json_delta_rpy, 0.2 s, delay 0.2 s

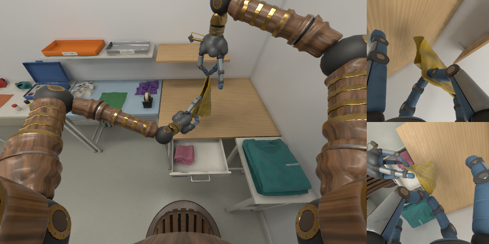R 737 -133 1264, 1 1 -100, 35 -94 0, 0, tips 0 -10 174, 115 0 177, 1 8 173, -116 0 177. L 650 -62 1031, 75 -53 -40, 58 81 4, 0, tips 0 10 175, 124 0 174, 0 -9 174, -116 0 177. Base. Head 0 52. Camera 114 0 1659, 61 0 -79, 0 -100 0

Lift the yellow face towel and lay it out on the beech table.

{"right": {"position": {"x": -0.1, "y": 1.3, "z": -1.9}, "rotation": {"roll": 0.0, "pitch": -0.4, "yaw": 5.0}}, "left": {"position": {"x": 0.5, "y": 10.1, "z": 1.0}, "rotation": {"roll": 1.3, "pitch": 0.7, "yaw": -1.5}}}
